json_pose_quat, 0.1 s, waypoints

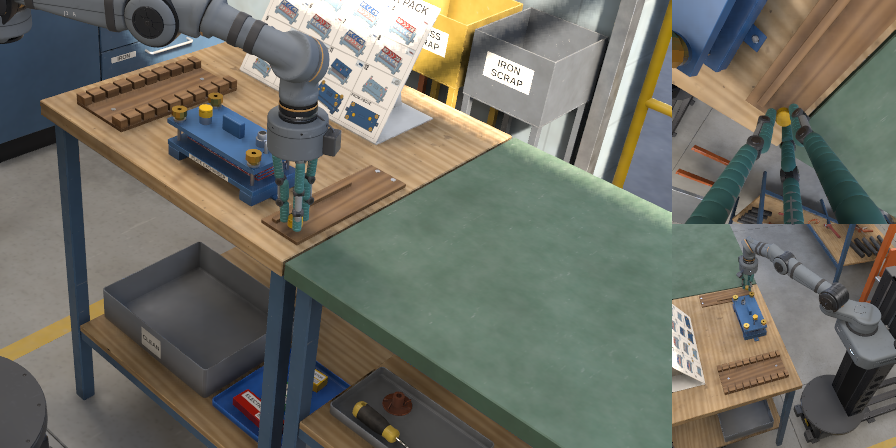R 438 -573 895, 3 -5 -100, 99 -12 3, 24. Base. Camera -559 -1476 1812, 64 52 -57, 68 -73 10
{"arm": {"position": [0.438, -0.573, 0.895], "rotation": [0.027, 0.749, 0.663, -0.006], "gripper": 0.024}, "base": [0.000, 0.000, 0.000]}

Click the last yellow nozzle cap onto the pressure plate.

{"arm": {"position": [0.454, -0.531, 0.955], "rotation": [0.020, 0.627, 0.778, 0.001], "gripper": 0.014}}
